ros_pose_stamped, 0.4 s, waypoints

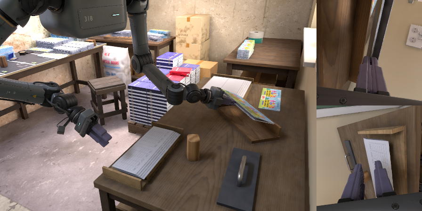R 232 -183 121, 83 13 -54, -54 -8 -84, 22. L 479 384 120, 63 71 -31, 21 23 95, 1. Base. Camera 855 -675 619, -55 72 -43, 80 60 -3
right_pose: {position: {x: 0.2321, y: -0.1830, z: 0.1208}, orientation: {x: -0.667, y: 0.571, z: -0.311, w: 0.363}}
right_gripper: {position: 0.0220}
left_pose: {position: {x: 0.4785, y: 0.3845, z: 0.1201}, orientation: {x: 0.287, y: 0.757, z: 0.548, w: 0.208}}
left_gripper: {position: 0.0015}
base: {forward: 0.0000, left: 0.0000, turn_left: 0.000}

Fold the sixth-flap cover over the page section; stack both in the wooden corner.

right_pose: {position: {x: 0.2317, y: -0.1816, z: 0.1206}, orientation: {x: -0.667, y: 0.572, z: -0.311, w: 0.363}}
left_pose: {position: {x: 0.4782, y: 0.3859, z: 0.1205}, orientation: {x: 0.287, y: 0.757, z: 0.549, w: 0.208}}
left_gripper: {position: 0.0000}
base: {forward: -0.0003, left: 0.0004, turn_left: 0.000}
